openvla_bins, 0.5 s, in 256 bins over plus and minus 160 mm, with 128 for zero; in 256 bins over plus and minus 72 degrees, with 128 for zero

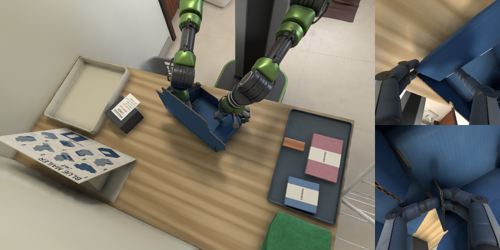R -11 -57 970, 15 68 72, 38 64 -67, 0, tips 0 -5 125, 12 8 132, -12 8 130. L 174 -22 878, 20 39 90, -98 10 17, 70, tips 0 44 147, 12 -44 147, -12 -44 147. Base. Camera 884, -19 -39 -90

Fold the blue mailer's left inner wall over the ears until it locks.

128 128 127 128 128 128 0 128 128 128 128 128 128 128 128 128 128 128 128 128 128 128 113 128 128 128 128 128 128 128 128 128 128 128 128
